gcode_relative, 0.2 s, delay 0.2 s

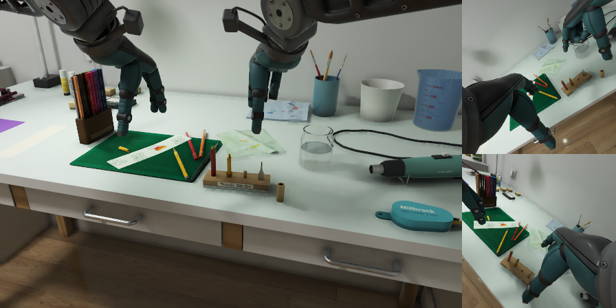R 467 -233 165, 0 15 -99, 95 30 4, 72, tips 15 -12 123, 15 106 124, 6 43 75, -10 40 66. L 384 -62 170, 0 0 -100, -100 0 0, 96, tips 15 12 123, 23 -106 124, 6 -106 125, -10 -40 66. Base. Camera -123 -373 372, 86 27 -43, 29 -96 0

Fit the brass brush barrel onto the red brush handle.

T1 G91 G1 X4.8 Y15.3 Z2.4 A-2.8 B-0.4 C3.8 S71.5
